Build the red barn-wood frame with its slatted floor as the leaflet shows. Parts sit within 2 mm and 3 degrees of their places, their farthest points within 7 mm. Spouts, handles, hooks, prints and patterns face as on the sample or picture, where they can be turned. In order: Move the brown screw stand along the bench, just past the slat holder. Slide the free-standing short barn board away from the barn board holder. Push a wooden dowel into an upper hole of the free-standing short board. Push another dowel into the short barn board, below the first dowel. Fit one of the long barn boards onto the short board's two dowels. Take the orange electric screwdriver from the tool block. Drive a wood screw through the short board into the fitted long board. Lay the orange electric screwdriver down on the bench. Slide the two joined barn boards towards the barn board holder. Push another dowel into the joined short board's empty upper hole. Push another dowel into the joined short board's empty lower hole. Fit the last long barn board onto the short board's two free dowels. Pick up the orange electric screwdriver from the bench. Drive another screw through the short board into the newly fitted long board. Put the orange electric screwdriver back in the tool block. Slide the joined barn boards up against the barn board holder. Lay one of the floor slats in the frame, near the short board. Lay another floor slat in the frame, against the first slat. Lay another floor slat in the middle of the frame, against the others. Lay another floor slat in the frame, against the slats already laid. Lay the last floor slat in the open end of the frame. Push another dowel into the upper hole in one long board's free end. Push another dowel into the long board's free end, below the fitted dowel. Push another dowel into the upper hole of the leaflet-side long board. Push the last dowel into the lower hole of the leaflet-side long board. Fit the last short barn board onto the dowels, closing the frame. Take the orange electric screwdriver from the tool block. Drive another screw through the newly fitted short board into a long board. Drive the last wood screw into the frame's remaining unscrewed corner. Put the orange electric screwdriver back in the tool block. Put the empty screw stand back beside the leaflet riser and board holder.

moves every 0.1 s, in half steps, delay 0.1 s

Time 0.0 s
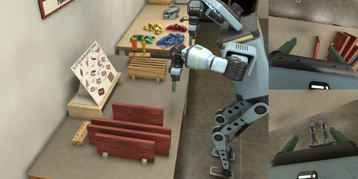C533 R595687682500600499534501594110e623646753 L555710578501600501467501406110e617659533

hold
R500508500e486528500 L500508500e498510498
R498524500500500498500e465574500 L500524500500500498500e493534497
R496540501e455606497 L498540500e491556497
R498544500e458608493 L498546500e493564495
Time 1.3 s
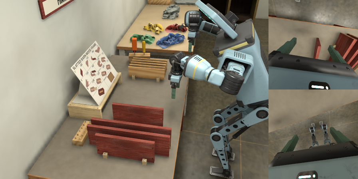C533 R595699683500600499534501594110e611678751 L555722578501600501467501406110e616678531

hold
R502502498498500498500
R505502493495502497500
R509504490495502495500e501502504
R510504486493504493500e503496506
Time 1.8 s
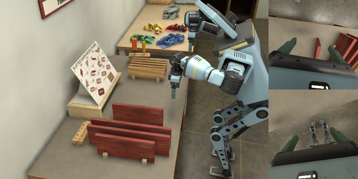C533 R595699681501600497535503594110e611679751 L555722578501600501467501406110e615678531

R513504482489506492500e503498508
R515502479486506490500e503498508
R518502475484506486500e504500510
R521502470481510483500e504500510
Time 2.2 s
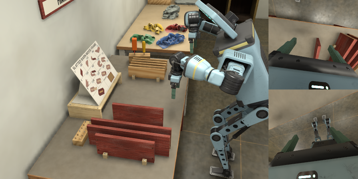C533 R598700677508599488539508592110e611678752 L555722578501600501467501406110e615678531

R525500468479512481500e504502513
R529494465476514480500e504502513
R528490461476516476500e504502512
R528486459473518472500e504504513
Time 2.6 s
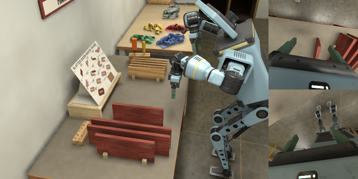C533 R604699670520593470549517585110e612678754 L555722578501600501467501406110e615677531

R527480457473522468500e507500515
R527472457472524464500e507500515
R523464456472528462500e507502517
R517458455471530458500e507504519
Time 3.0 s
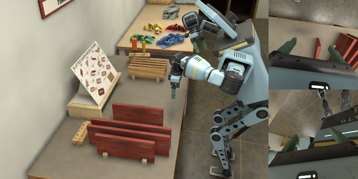C533 R610694660535577447568518571110e614678757 L555722578501600501467501406110e615678531

R509454458472532454500e509500519
R500444460472536450500e509502521
R488438463471540446500e509504521
R476436467473542444500e512502524
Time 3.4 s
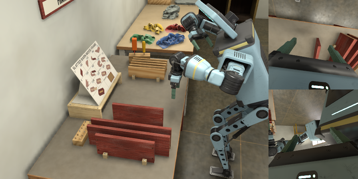C533 R611682651541549423588503548110e615678761 L555722578501600501467501406110e615678531

R461438474474542441500e512502522
R444438481474544437500e512502522
R430442491473548435500e512504522
R415450502475550433500e514504526
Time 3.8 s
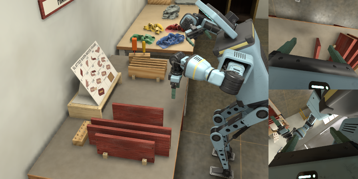C533 R601669646526515405592467520110e618678766 L555722578501600501467501406110e615678531

R403462512474550429500e514504524
R390474524476552427500
R384492537478554427500
R381508552478554427500
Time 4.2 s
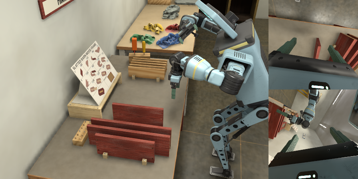C533 R578661650489492401565424499110e621678771 L555722578501600501467501406110e615678531

R381528566478556425500
R389546575480556426500
R397564588480558426500e518502523
R408580596482558426500e513510520
